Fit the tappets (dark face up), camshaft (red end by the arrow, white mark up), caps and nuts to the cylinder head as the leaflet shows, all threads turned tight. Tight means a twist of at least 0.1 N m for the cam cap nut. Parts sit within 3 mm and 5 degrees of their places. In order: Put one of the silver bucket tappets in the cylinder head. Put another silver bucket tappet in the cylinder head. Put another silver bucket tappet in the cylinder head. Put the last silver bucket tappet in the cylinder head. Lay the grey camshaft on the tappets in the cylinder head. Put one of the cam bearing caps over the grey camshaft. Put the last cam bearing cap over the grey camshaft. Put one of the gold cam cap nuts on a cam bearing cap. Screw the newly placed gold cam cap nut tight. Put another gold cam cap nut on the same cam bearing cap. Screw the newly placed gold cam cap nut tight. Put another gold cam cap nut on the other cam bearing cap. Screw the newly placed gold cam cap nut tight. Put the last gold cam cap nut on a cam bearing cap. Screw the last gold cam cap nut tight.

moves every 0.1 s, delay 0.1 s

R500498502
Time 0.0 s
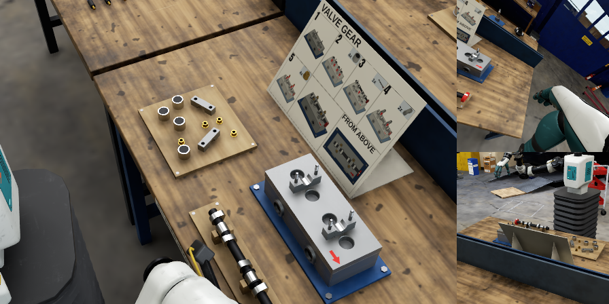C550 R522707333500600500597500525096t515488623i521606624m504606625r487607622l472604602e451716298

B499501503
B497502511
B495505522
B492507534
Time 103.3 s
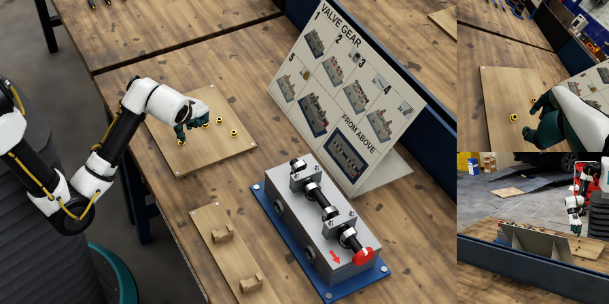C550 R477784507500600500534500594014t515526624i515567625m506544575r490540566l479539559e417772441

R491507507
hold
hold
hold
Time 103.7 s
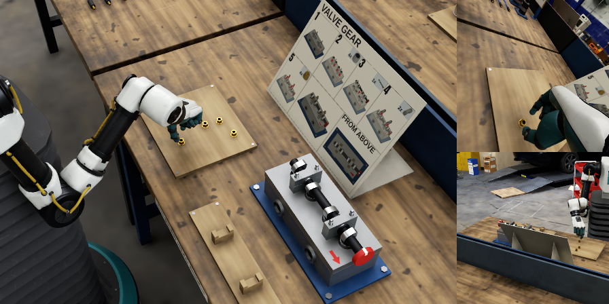C550 R474787509500600499533500594014t515526624i515567625m506544575r490540566l479539559e409774447

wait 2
R500499502
hold
R500499501
hold
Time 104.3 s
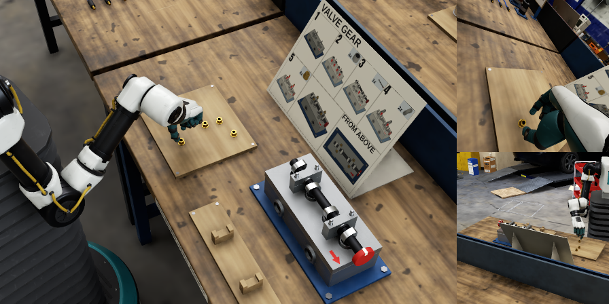C550 R474787509500600499533500594014t515526624i515567625m506544575r490540566l479539559e410774447

hold
R500504500501499500500
R500509500
R500513500500498500500
R499513501
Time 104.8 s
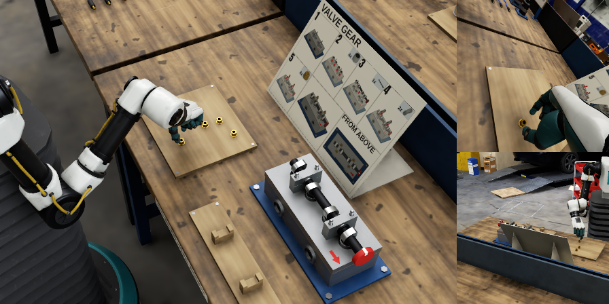C550 R474789509500600500532500595014t515526624i515567625m506544575r490540566l479539559e409774445

R499512501
R499510501
hold
hold
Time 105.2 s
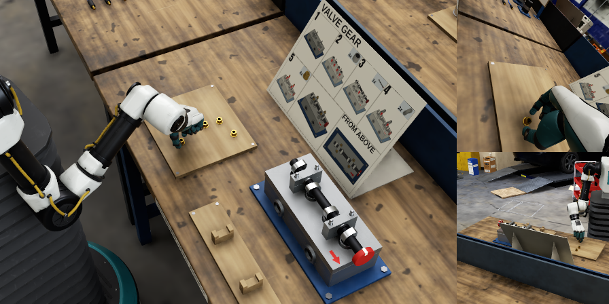C550 R474794509500600500531500595014t515526624i515567625m506544575r490540566l479539559e408774445

hold
Rt500504500i500496500
hold
Rt500504500i500496500
Rt499504500i500496500
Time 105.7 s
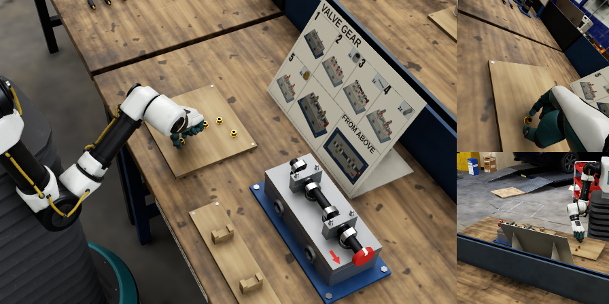C550 R474794509500600500531500595009t516530624i516564625m506544575r490540566l479539559e408774445

Ri500496500
Rt499504500i500495500
Rt500504500i500495500
Rt500504500i500495500
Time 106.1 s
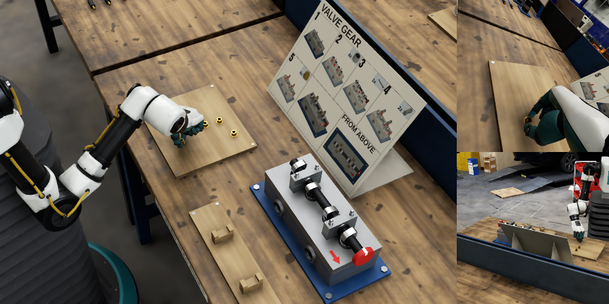C550 R474794509500600500531500595004t515533624i516560626m506544575r490540566l479539559e408774445

Rt501502499i501497499r500500499
Rt501506498i501493497m500500498r500500498l500500499
Rt501511496i502489495m500500497r500500497l501500497
Rr500500497
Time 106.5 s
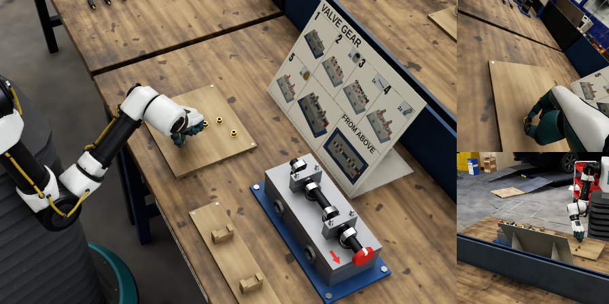C550 R474794509500600500531500595002t515534624i516558625m506544574r490540565l479539559e408774445

Rt501512497i502490497m500500497r500500497l501501497
Rm500500497r500500497l500500497
Rm500500497r500500497
Rt501510497m500500497r500500497l500500498
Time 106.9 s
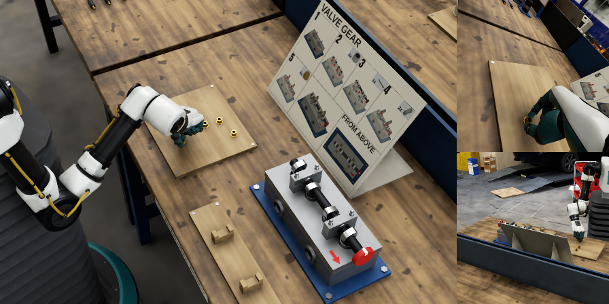C550 R474794509500600500531500595001t515535624i516558625m506544569r490540561l479539555e408774445

hold
R499498500i501489496m500500497r500501497l500501498
R500491500
R503482498500501500500m500500497l500501498
R512472494500504500500
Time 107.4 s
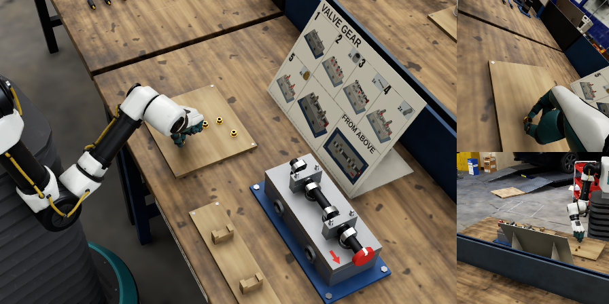C550 R475793509500600500531500595001t515535624i516558625m507544566r490541558l479540552e409774445

R521468488500508500500t502511496m500501497r499501499l500501499
R533466481500512500500
R539466477500514500500
R543465476500514500500r500502499l500501500
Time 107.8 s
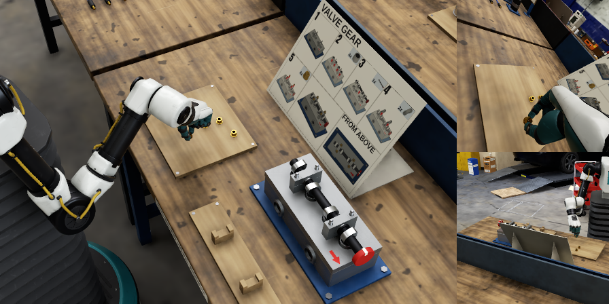C550 R482783505500600500540500592002t515535624i516558625m507545563r490541557l478541551e419772440

R543465476500515500500
R543466476500515500500
R544466475500515500500
R544468475500515499500
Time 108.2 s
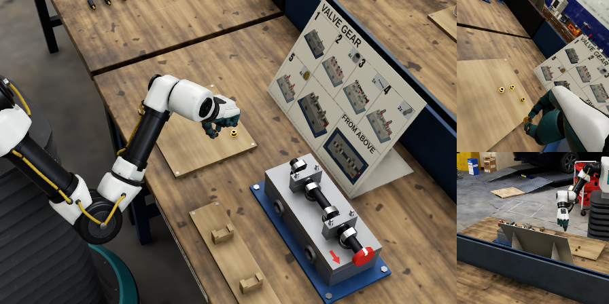C550 R501769494499600500559500581002t515535624i516558625m507545563r490543556l478542551e440759426

R546471474500516499500
R547476472500517499500
R549480471500517500500
R550487471500517500500
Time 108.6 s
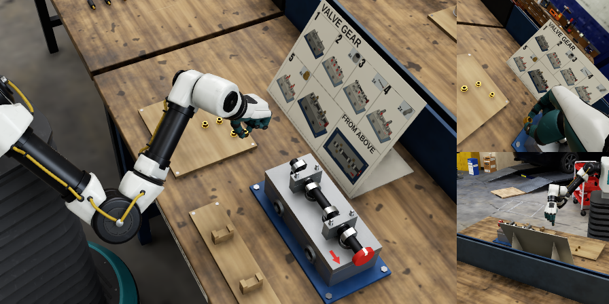C550 R517759485500600500573500569002t515535624i516558625m507545563r490543556l478542551e448751422

R552492471500518499500
R551496471500518499500
R551497471499518499500
R546499473499516499500
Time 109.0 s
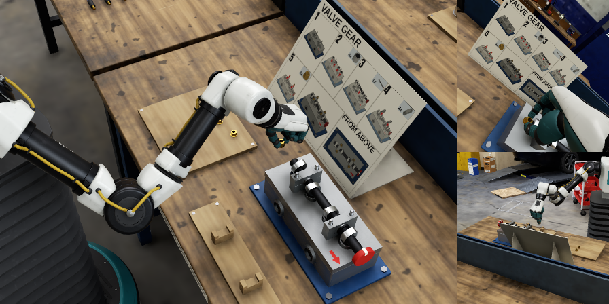C550 R540756472499600501588500547002t515535624i516558625m507545563r490543556l478542551e457742426

R538500478499514499500
R525504485499509499500
R513508492499505499500
R503507497
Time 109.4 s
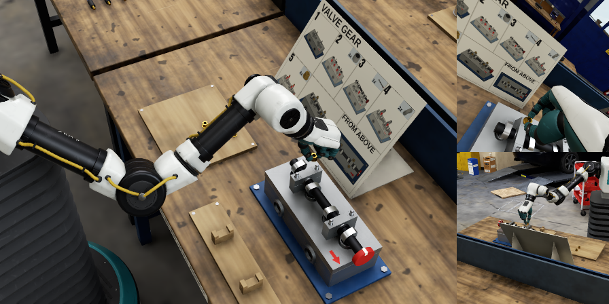C550 R553757465499600501594501533002t515535624i516558625m507545563r490543556l478542551e461739431

hold
R498499501500500499500
hold
hold
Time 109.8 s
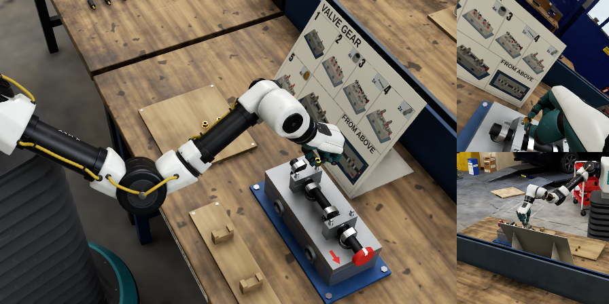C550 R554759464500600500595500532002t515535624i516558625m507545563r490543556l478542551e460739432

hold
R499499500
R499500500
R499502500
R499503500
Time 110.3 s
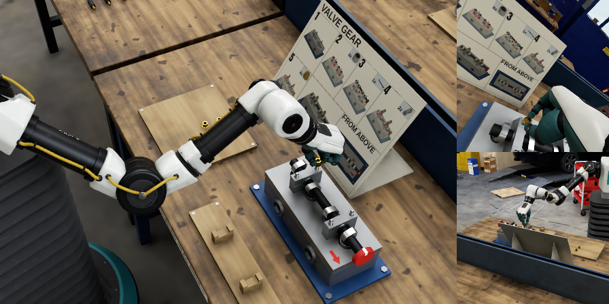C550 R554760464500600500595500532002t515535624i516558625m507545563r490543556l478542551e460740432

R499504500
R498504500
R498504500
R498503500
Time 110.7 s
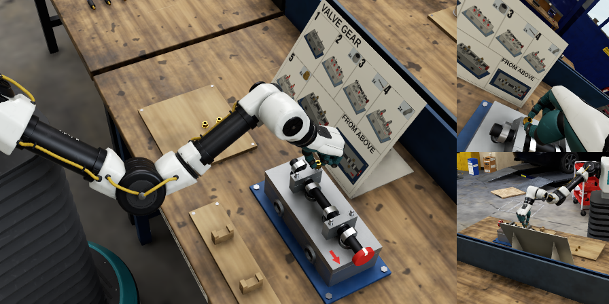C550 R554762464500600500595500532002t515535624i516558625m507545563r490543556l478542551e460740432

hold
hold
R499499500500508500500
R499499500500515500500
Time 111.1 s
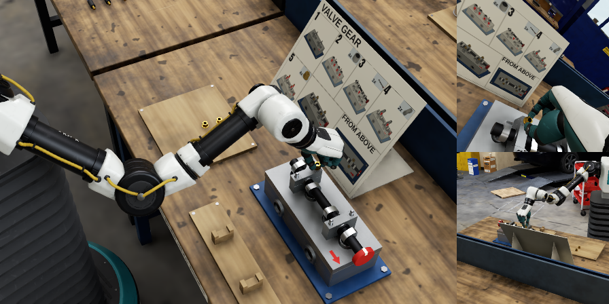C550 R554762464500600500595500531002t515534624i516557625m507545563r490543556l478542551e459741432

R498499501500520500500
R498499500500521500500
R498499500500521500500
R498499500500521500500
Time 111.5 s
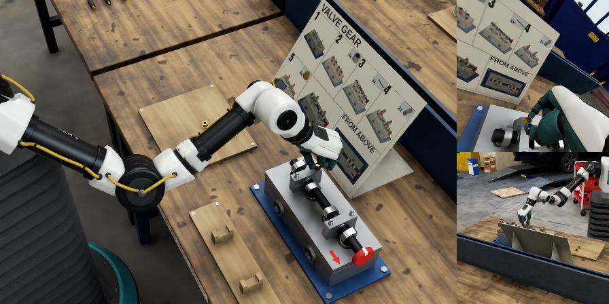C550 R554762464500600500600500506002t514534624i516557625m507545563r490543556l478542551e459743438

R498499500500521500500
R498499500500520500500t502508498i501493498
R498499500499514500500t500503499i500497499
Rt500499500i500501500
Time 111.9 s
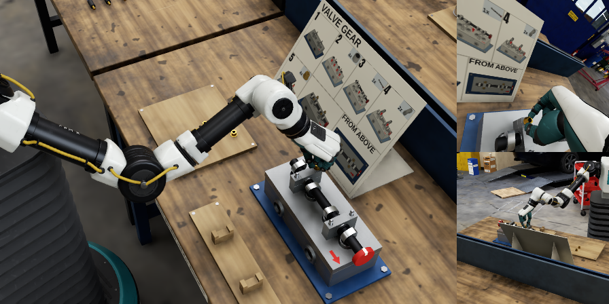C550 R554762464500600501598500480002t514534624i516558625m507545563r490543556l478542551e459743444

Rt500497500i499503500
Rt501497500i500503500
hold
Ri500502500m500500502r500499502l500499501
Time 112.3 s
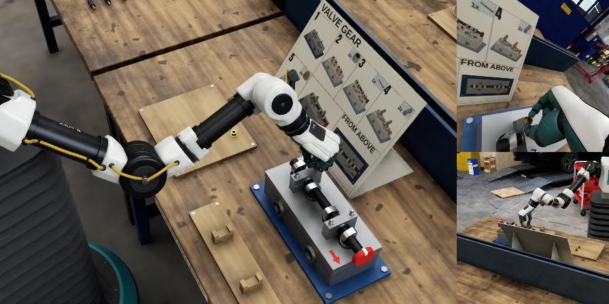C550 R554763464500600500597500477006t514532624i516560625m507545563r490543556l478542551e459743445

R499497501m500499505r500497503l501498503
R498497499i499502500m500497506r500498506l501498506
R496498490m500499506l500499503
R495499482r500500503l500500502
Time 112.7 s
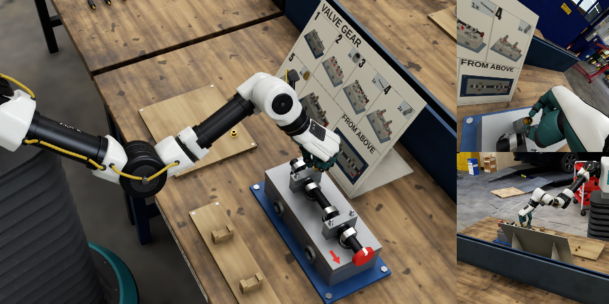C550 R554763464500600500597500477007t514531624i516562625m507543567r490541559l478540554e459743445

R506499491500499500500m500501504r500500502l500500502
R516498510501498500500r500500502
R510497528500497500500r500500502
R493498532500496500500m499500502r500500502l500500502
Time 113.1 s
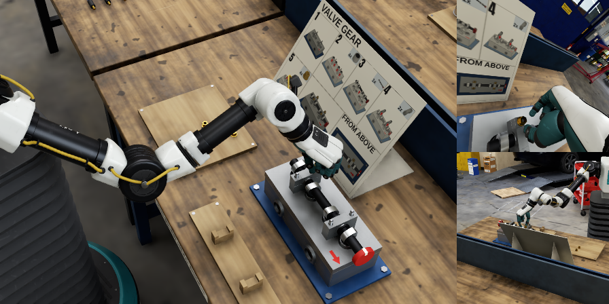C550 R557763462500600500598500479010t511528624i515563625m507543572r490541564l478540557e460741446

R478498518500496499500t509503501r500500502
R474498494500497499500t509505500l501500501
R487499473500497500500t502502500l501499501
R505498468500496500500t499500500
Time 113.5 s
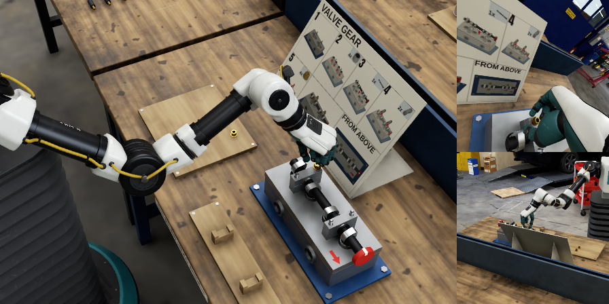C550 R551763467501600500599499484010t516530624i516566626m506543574r490541566l478540559e457746441

R519499480499497501500i499495499
R522498507500497500500
R508497529500497500500i500499500
R490497533500497500500
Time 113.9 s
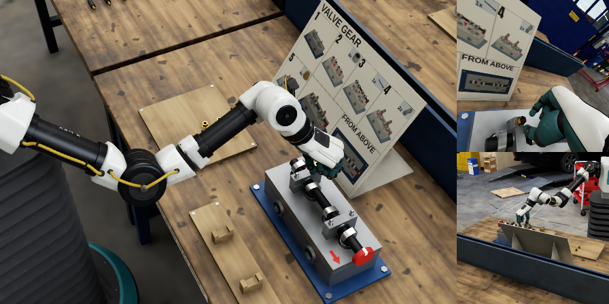C550 R558763462500600500599500488010t512529625i515563625m506543574r490541566l479539560e460741444

R476498517501496499500t508503500
R475498493500497499500t509506500
R489499472500497500500t502502500
R508498469500497501500
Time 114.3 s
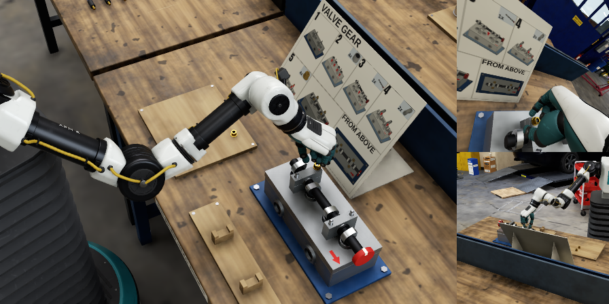C550 R551763467501600501600499493009t516531625i516566626m506543574r490541566l479539560e457746438

R520498482499497501500t499499500
R521497509500497500500i500496499
R506497530500497500500i500499500
R488498533500497500500
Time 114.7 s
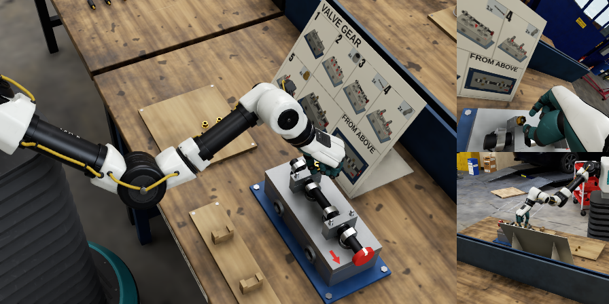C550 R557763461500600500600500497008t515530625i515563626m506543574r490541566l479539560e460741439

R475498515500496499500t507503500
R475498490500497499500t508505500
R492498470500497500500t502502500
R510498470500497500500t500501500
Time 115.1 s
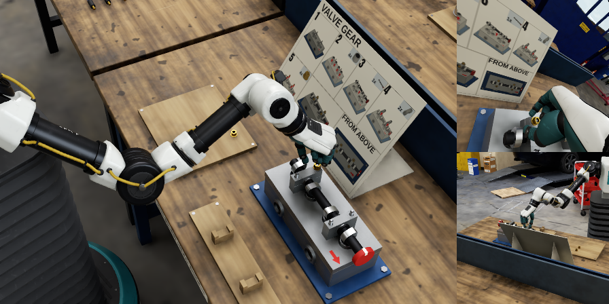C550 R551763466500600501600499502009t516530625i516566626m506543574r490541566l479539560e457745436

R522499484499497501500t499500500
R520498512500497500500
R503497531500497500500
R485498532500497499500
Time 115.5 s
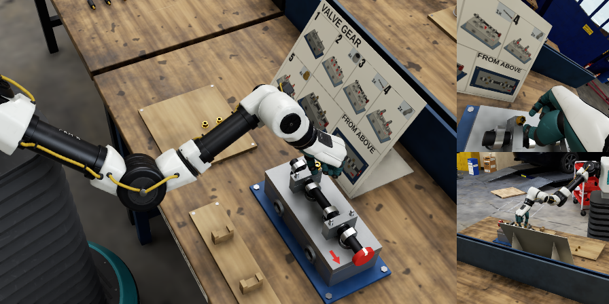C550 R558763462499600500600501506010t512529625i515563626m506543574r490541566l479539560e460741441

R475498512501496499500
R477498488500497499500t508505499
R494498470500497500500t502501500
R512498472500497501500t500500499
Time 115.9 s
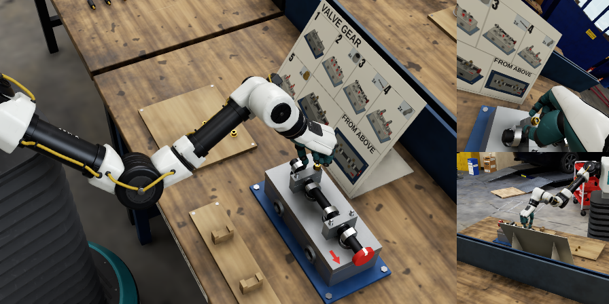C550 R551763466501600501599499511009t516531624i516566626m506543574r490541566l479539560e457744433

R523499487499497501500t499499500
R519497514500497500500t499500500
R500497532500496499500
R482497530
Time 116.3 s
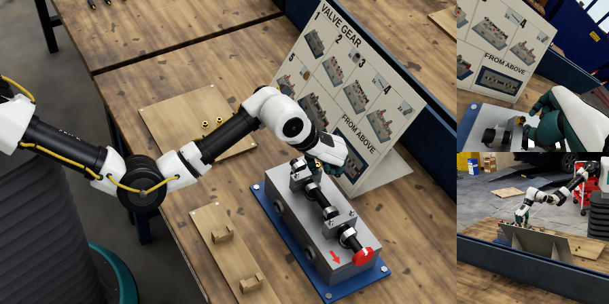C550 R558763461499600501599501514009t515530624i515564626m506543574r490541566l479539560e460740436

R473498510500497499500t507503500
R478498485500497500500t507505500
R497498470500496501500t502501500
R515498473501496501500t500500499
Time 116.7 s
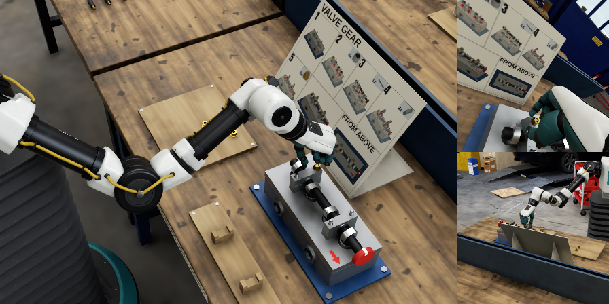C550 R551763466500600500598500518008t515530625i516564626m506543574r490541566l479539560e457744433

R524499489499497500500t499500500
R518498516500497500500
R498497531500497500500
R479497528500497499500
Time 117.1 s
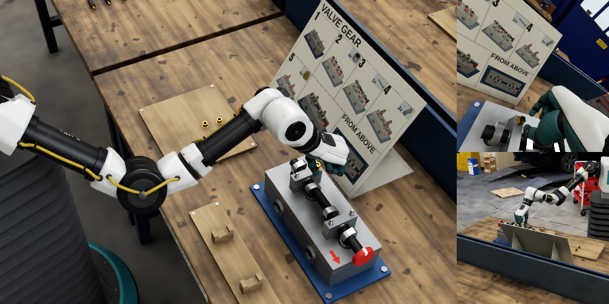C550 R558763463499600500597501524010t512529625i515563626m506543574r490541566l479539560e461739437

R473498507500497499500t508503500
R479498484500497499500t508505499
R500498470500497500500t502501500
R516499472500497501500
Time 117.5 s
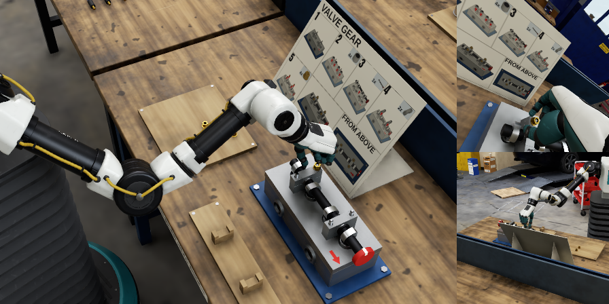C550 R550763465501600501596499528009t516531624i516566626m506543574r490541566l479539560e457743428

R518499478499499501500t499499500
hold
hold
hold
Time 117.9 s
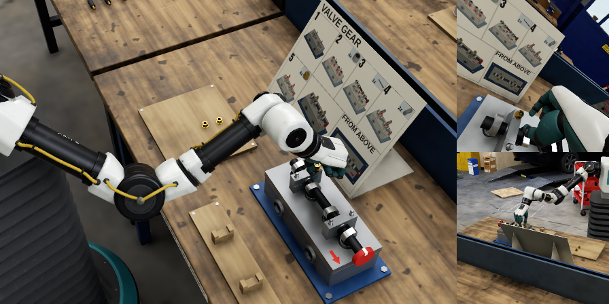C550 R556763458500600500595500530008t516530624i515563626m506543574r490541566l479539560e460739428

hold
hold
R505499513500498500500
R508499526500497500500
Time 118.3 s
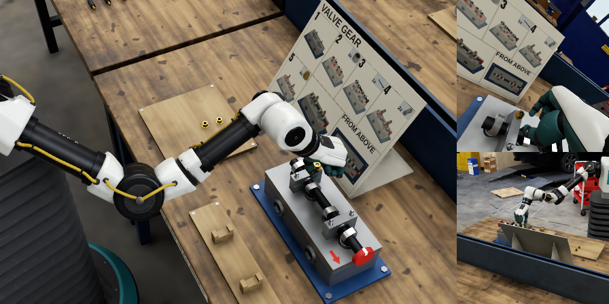C550 R556763459500600500595500530009t516530624i516563626m506543574r490541566l479539560e460739430

R495498533500497500500
R478498525500497499500t500501500
R472498504501497499500t507505500
R481498480500497500500t505505500
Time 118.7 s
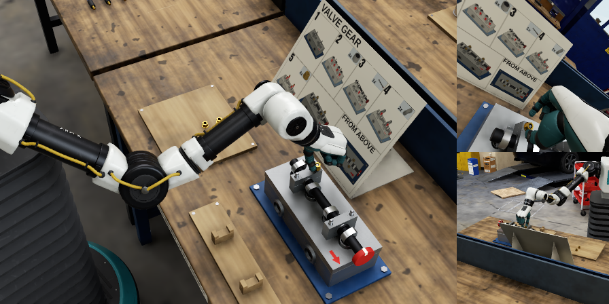C550 R553763468500600500594500534010t513528625i516563626m506543574r490541566l479539560e458742433

R502498470t501501500
R519499476500497500500
R524499495499498500500
R515498519500497500500
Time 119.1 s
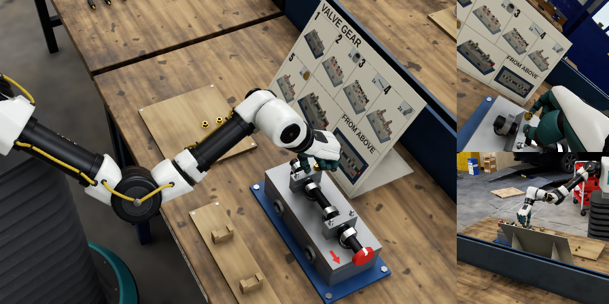C550 R555763460500600500593500538009t515530625i515564626m506543574r490541566l479539560e461738429

R493497531500497500500
R476497524500497499500
R471498502500497499500
R482497480t507505499
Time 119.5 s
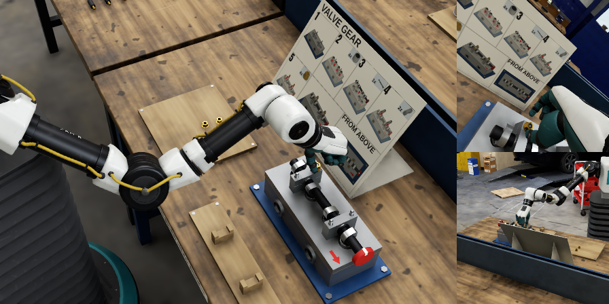C550 R555763467500600500591500541012t510526625i515563626m506543574r490541566l479539560e460740434

R504498470500498500500t502502500
R521498478500497501500t500501500
R524499497499497501500t499500500
R513498522500497500500
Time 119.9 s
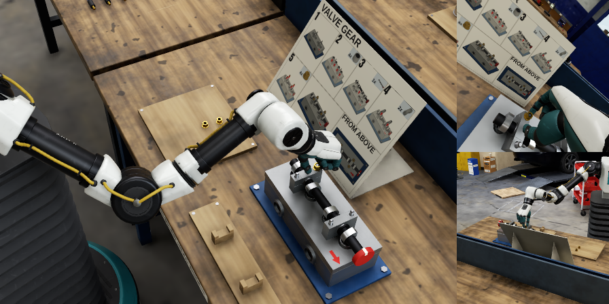C550 R556763460500600500590500545008t516531625i515564626m506543574r490541566l479539560e461737430

R491498530500497499500
R474497521500497499500
R471497500t508504500
R483497479500498500500t507505500
